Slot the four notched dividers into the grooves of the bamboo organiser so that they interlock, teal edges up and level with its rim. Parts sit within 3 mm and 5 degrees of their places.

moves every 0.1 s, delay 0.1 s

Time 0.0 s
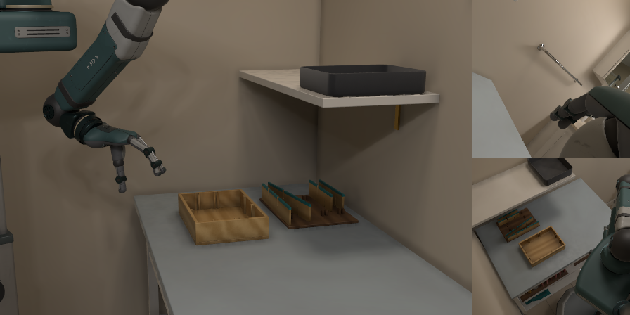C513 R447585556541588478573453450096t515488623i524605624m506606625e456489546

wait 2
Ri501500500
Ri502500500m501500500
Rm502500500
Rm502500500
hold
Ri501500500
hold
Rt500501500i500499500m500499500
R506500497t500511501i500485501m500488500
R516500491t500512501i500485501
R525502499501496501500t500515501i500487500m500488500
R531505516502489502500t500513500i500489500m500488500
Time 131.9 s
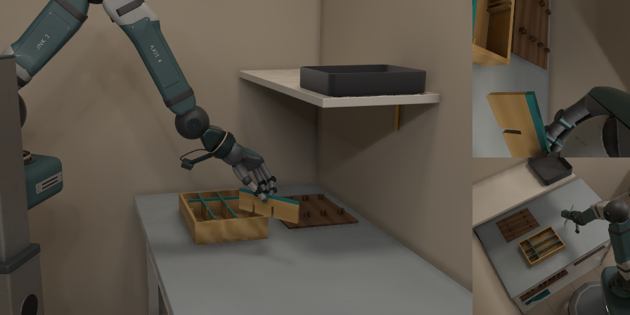C513 R511604591549579462562499579000t515540625i524554625m506555625e423486575

B465498577
R500500500500500500500 B466498577
B467498576
B469499572
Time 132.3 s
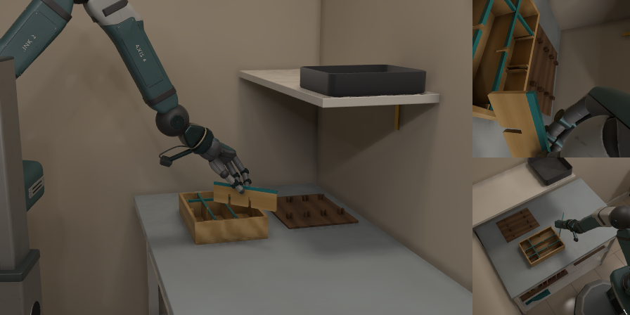C513 R496604608556579475542499591000t515540625i524554625m506555625e414486573

B471499567
B473499562
B477499554
R500500500 B481500545
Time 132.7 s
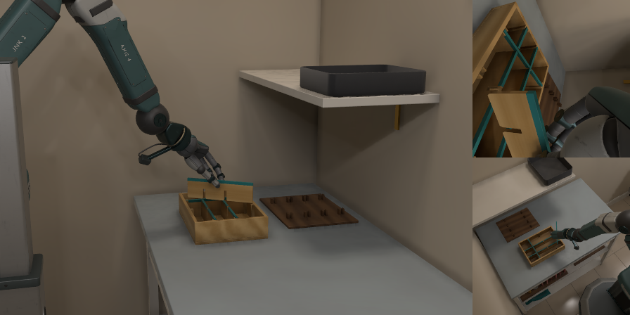C513 R482604620560579486523499597000t515540625i524554625m506555625e409486569

B485500536
B489500527
R500500500t501516494i497492496 B494500517
R501500499 B496500507
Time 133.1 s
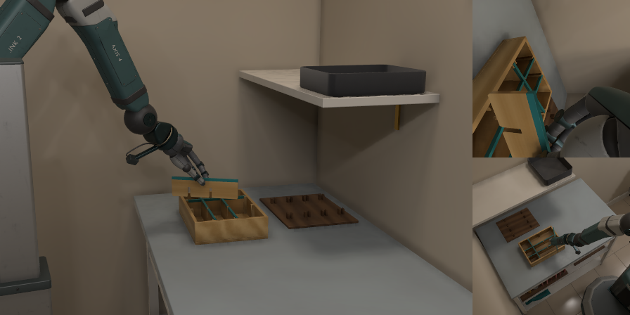C513 R475604623561579492514499599000t515540625i524554625m506555625e407486567

R501500500 B491500502
B480500501
B467500500
B456500497
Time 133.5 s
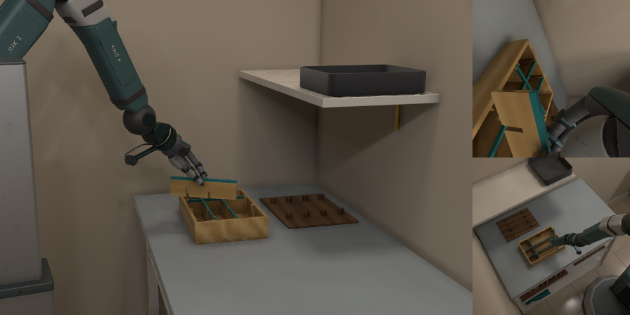C513 R475604620561579492513500599000t515540625i523555625m506554625e409486560

B446501496
B439501496
B434501497
B431501499
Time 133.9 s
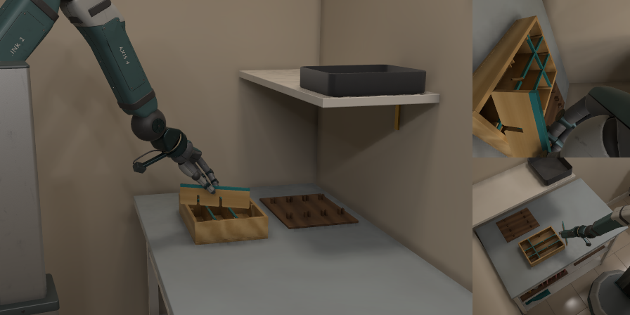C513 R485604598561579492514499599000t515540625i523555625m506554625e418486538

B430501499
B432501499
B436501500
B442500500
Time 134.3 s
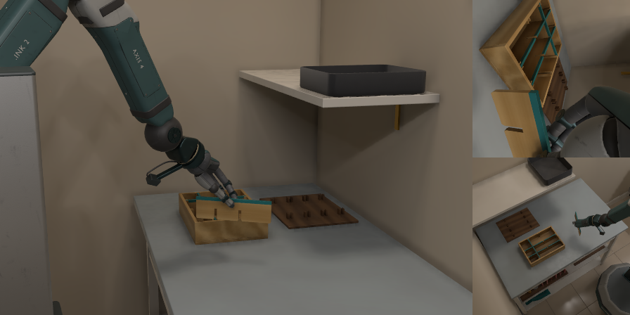C513 R496603570561579491515499599000t515540625i523555625m506554625e429486511

B449500501
B459500500
B470500499
B482500500
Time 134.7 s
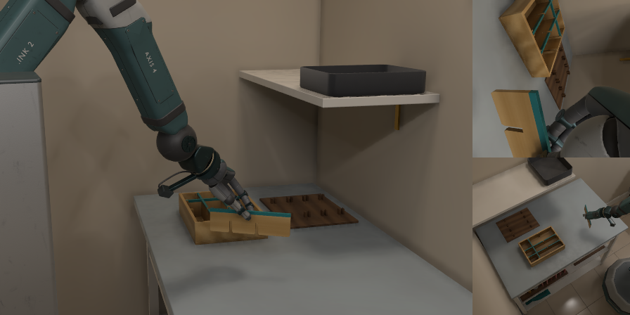C513 R503603552561579492515499599000t515540625i523555625m506554625e436486495

hold
hold
hold
hold
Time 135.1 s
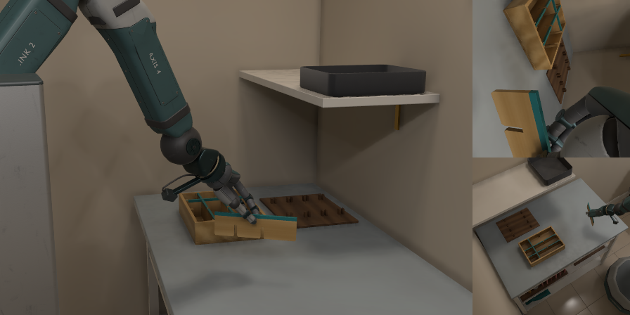C513 R504604549561579491515499599000t515540625i523555625m506554625e436486493

hold
R498500510500498500500
R495501522500496500500
R492502535500494500500
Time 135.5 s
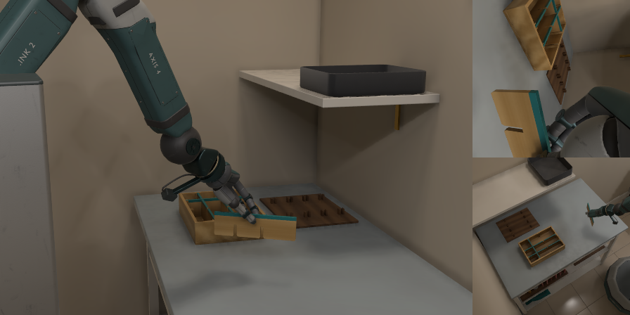C513 R504604552561579492513499599000t515540625i523555625m506554625e436486495

R490502544500492500500t500515494i499492497m500491495
R488502552500491499500
R487503556500491499500
R487503558500491500500
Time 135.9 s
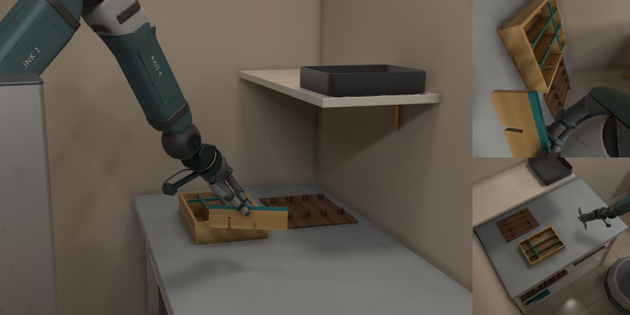C513 R500605571562578499502500600000t515539625i523554625m507554625e435492503

R486503559500491500500
R485503558500491500500
R486504558500492499500
R487504558500493499500
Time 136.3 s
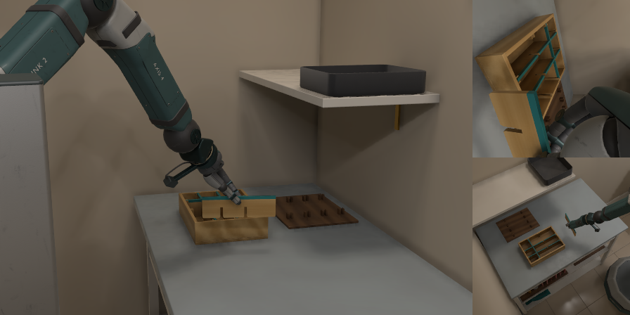C513 R495606594562578506490501600000t515539625i523554625m507554625e434500514

R486505558500493499500
R485505558500493499500
R485506557500493499500
R487506552501494500500
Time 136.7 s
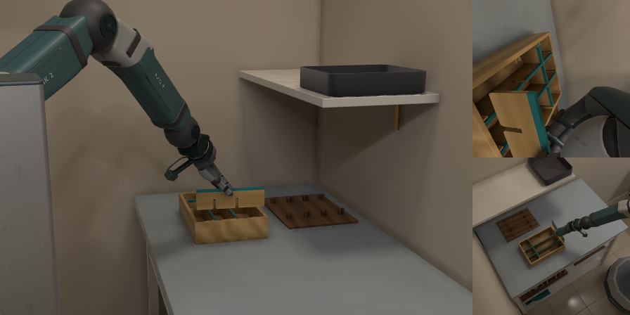C513 R491608615562578511481501598000t515539625i523554625m507554625e433510521

R489507545501496500500
R491507534501497500500
R494506523500497499500
R496505513
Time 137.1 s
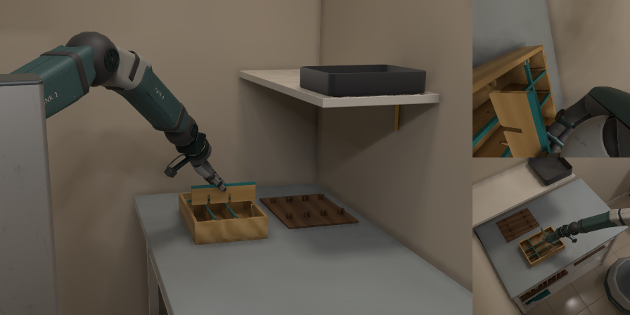C513 R487611635561578515474502597000t515539625i523554625m507554625e432526530

R498504506
R499502502501500500500
hold
R500500500
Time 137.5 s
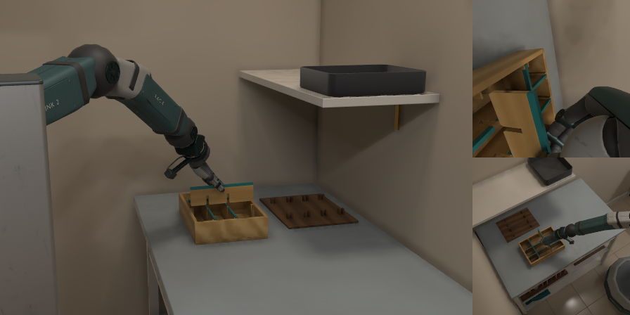C513 R486612638561577516473501596000t515539625i523554625m507554625e431528531

hold
hold
R502502500499501502500
R502504501498502504500
R502507501499502503500
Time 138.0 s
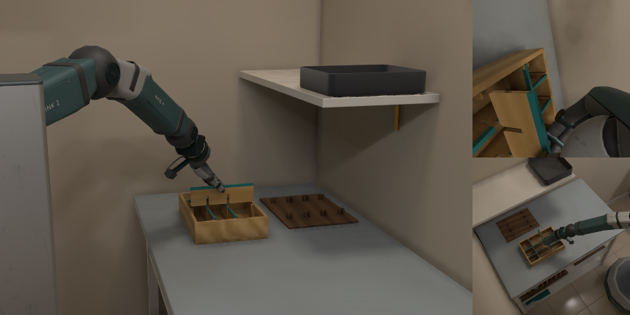C513 R487613638560579514475502597000t515539625i523554625m507554625e432530532

R501508501
R500506501
R500504501
R500503500
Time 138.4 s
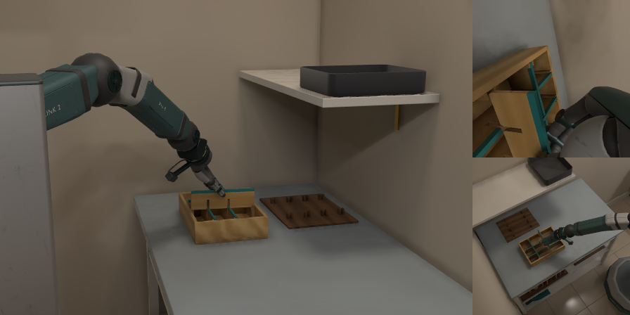C513 R487616638559580513476502597000t515539625i523554625m507554625e432533532

R500505500
R500505500t501516494
R500505500
R501503499
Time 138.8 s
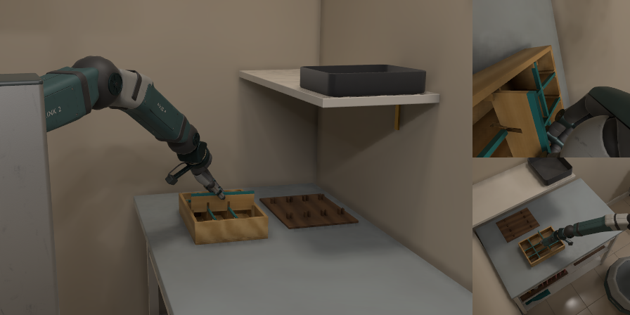C513 R487618638559580513476502597000t515539625i523554625m507554625e432534532

hold
R501500500
hold
hold
R500503500500499499500
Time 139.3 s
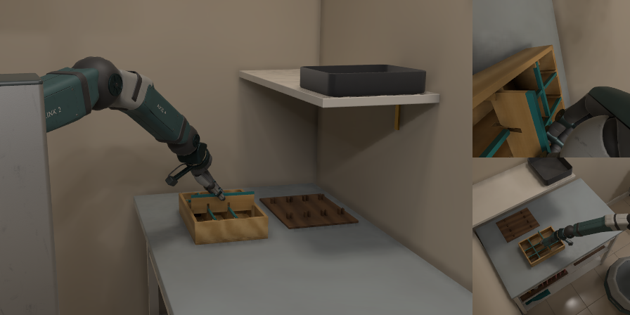C513 R487618638559580513476502597000t515539625i523554625m507554625e432534532

R500506499
R500510499
R500513500
R500515500
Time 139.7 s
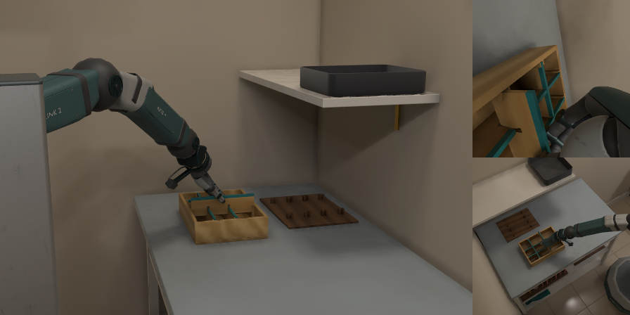C513 R487620638560579514475502597000t515539625i523554625m507554625e432535533

R500516500
R500513500
R499509500
R499505500
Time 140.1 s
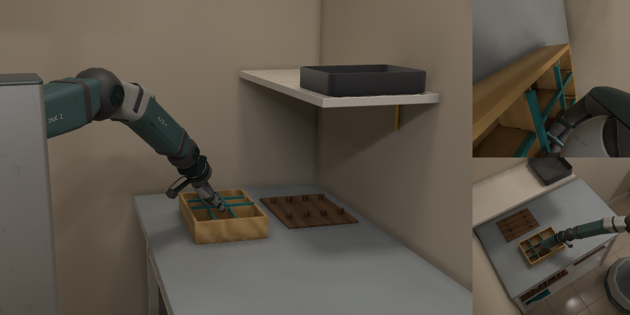C513 R487627638560579514475502597000t515539625i523554625m507554625e433540533

hold
hold
Rt500508498i499496499m499495498
Rt501500500i500499500m500499500
Rt500498500i500502500m500502500
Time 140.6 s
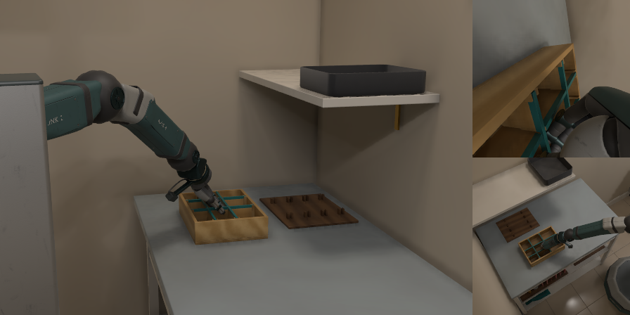C513 R486627638560579514475502597001t515538625i523555625m507554625e433540534

Rt500496500i500504500m500504500
Rt500493499i500509500m500508499
Rt500493499m500508500
Rt500496499i500503500m499505500
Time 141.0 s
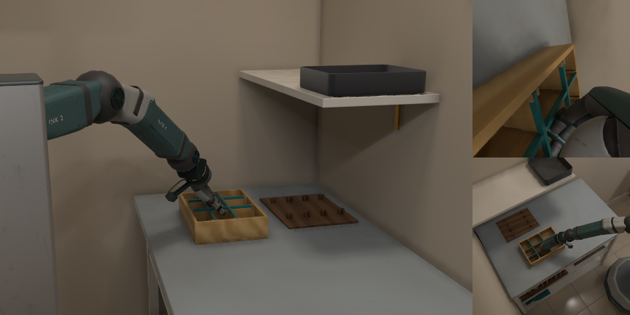C513 R486628638560579514475502597012t515533625i523561625m507560625e433540534

Rt500499500m499501501
R500496500
R500491500i501500500
R500485500
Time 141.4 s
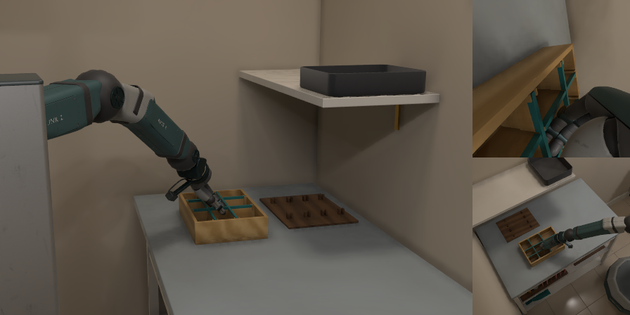C513 R486626638560579514475502597016t515531624i523562625m506562626e433539533

R501481500
R499478495499500500500t500488500i500512500m500512500
R494474487t500486500i500514500m500515500
R488472475
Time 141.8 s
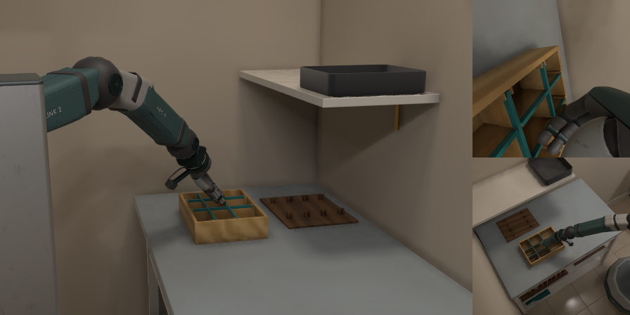C513 R486617636560579514475503597033t515523625i524571625m506571626e432530532

R482473464i500506500
R479476457500500500500
R478479454
R477481453
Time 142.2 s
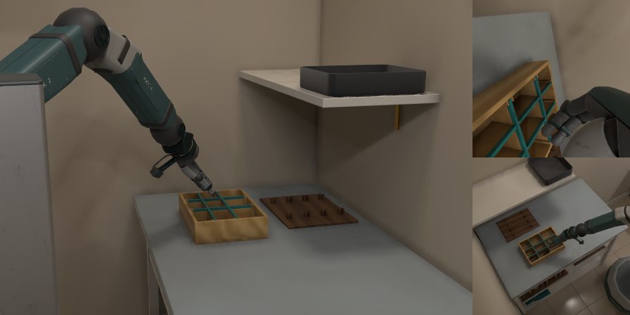C513 R478608622560579514474502597044t515517624i524577625m506577626e429512525

R477482452
R480485457499500500500
R484489466
R490494478
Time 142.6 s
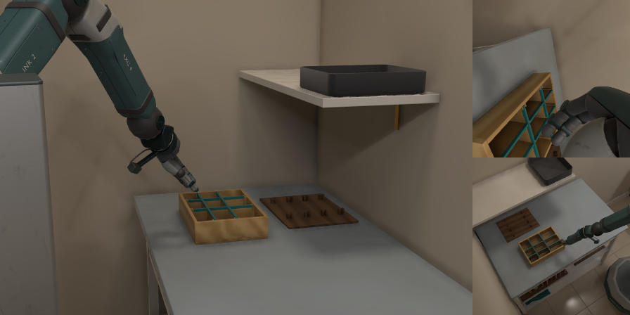C513 R469601602560579515474502596045t515517624i524577625m506577626e422493512

hold
hold
hold
hold
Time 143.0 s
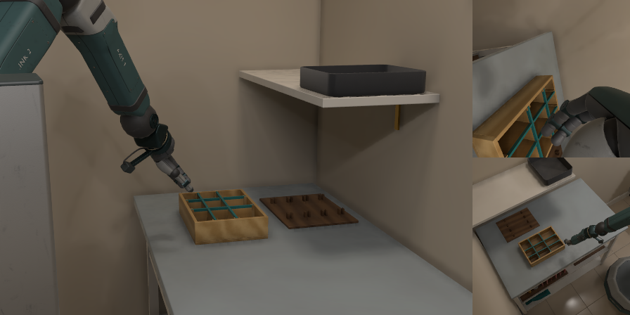C513 R468600600560579514474502596045t515517624i524577625m506577626e422491511

R500499500
hold
R501499499
R501499499
hold
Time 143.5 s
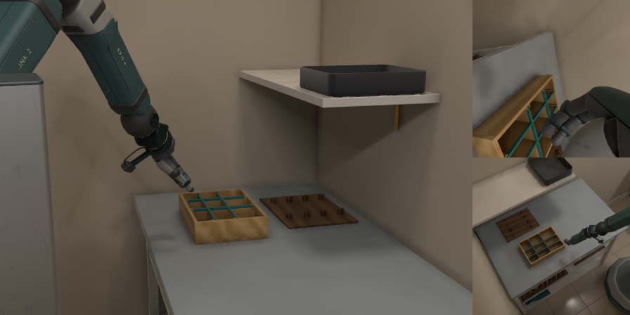C513 R468600600560579514474502597045t515517624i524577625m506577626e422491511

hold
hold
hold
hold
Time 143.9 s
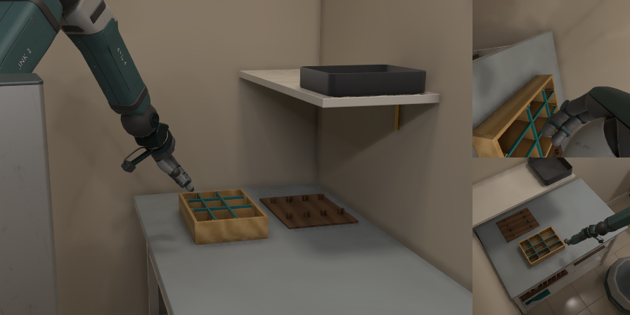C513 R468600600560579514474502597045t515517624i524577625m506577626e422491511

hold
hold
hold
hold
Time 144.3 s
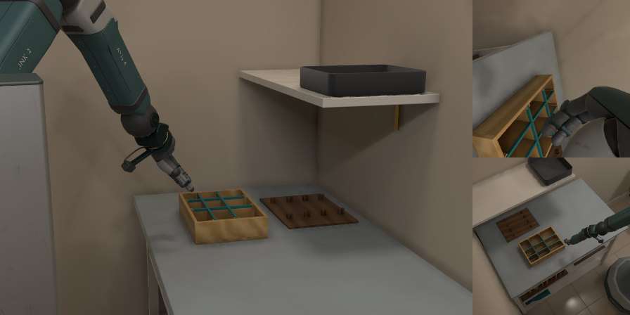C513 R468600600560579514474502597045t515517624i524577625m506577626e422491511

done
